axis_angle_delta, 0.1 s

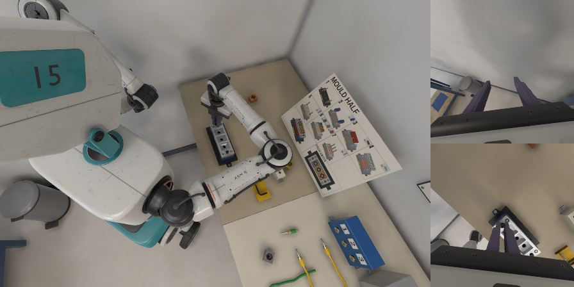R 447 -119 966, 0 1 -100, -2 -100 -1, 10. L 274 228 1066, 1 73 -69, 96 -21 -20, 67. Base. Camera 34 -355 1780, 36 21 -91, 52 -85 1

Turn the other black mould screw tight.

right position: 0.1 -0.1 0.0; rotation: -0.01 0.00 -1.00 25.5; gripper: 0.0
left position: 0.0 0.0 -0.1
